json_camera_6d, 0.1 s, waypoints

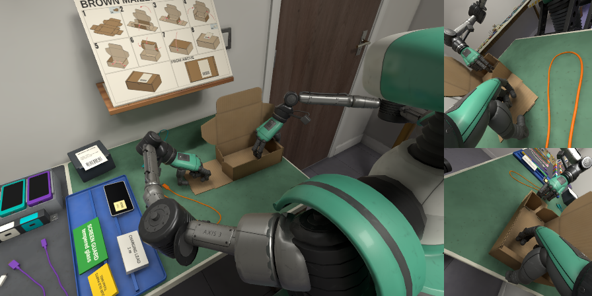R 182 14 965, 10 73 68, -87 39 -29, 69, tips 14 7 125, 24 92 125, 6 89 125, -10 40 66, -21 39 59. L -94 125 865, 13 76 64, -98 19 -3, 25, tips 17 -19 107, 17 -75 108, 6 -44 75, -10 -40 66, -22 -39 60. Base. Camera 1502, -2 -77 -64
{"right": {"position": [0.182, 0.014, 0.965], "rotation": [0.476, 0.562, -0.677, -0.874, 0.392, -0.289], "gripper": 0.069, "thumb": [0.014, 0.007, 0.125], "index": [0.024, 0.092, 0.125], "middle": [0.006, 0.089, 0.125], "ring": [-0.010, 0.040, 0.066], "little": [-0.021, 0.039, 0.059]}, "left": {"position": [-0.094, 0.125, 0.865], "rotation": [0.145, 0.624, -0.768, -0.981, 0.189, -0.032], "gripper": 0.025, "thumb": [0.017, -0.019, 0.107], "index": [0.017, -0.075, 0.108], "middle": [0.006, -0.044, 0.075], "ring": [-0.010, -0.040, 0.066], "little": [-0.022, -0.039, 0.060]}, "base": [0.000, 0.000, 0.000]}

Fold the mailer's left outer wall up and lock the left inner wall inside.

{"right": {"position": [0.184, 0.020, 0.970], "rotation": [0.475, 0.558, -0.680, -0.871, 0.409, -0.273], "gripper": 0.071, "thumb": [0.015, 0.007, 0.125], "index": [0.024, 0.095, 0.124], "middle": [0.006, 0.088, 0.126], "ring": [-0.010, 0.040, 0.066], "little": [-0.021, 0.039, 0.059]}, "left": {"position": [-0.096, 0.131, 0.872], "rotation": [0.155, 0.619, -0.770, -0.979, 0.202, -0.034], "gripper": 0.026, "thumb": [0.016, -0.018, 0.107], "index": [0.016, -0.075, 0.108], "middle": [0.006, -0.044, 0.075], "ring": [-0.010, -0.040, 0.065], "little": [-0.021, -0.040, 0.059]}, "base": [0.000, 0.000, 0.000]}
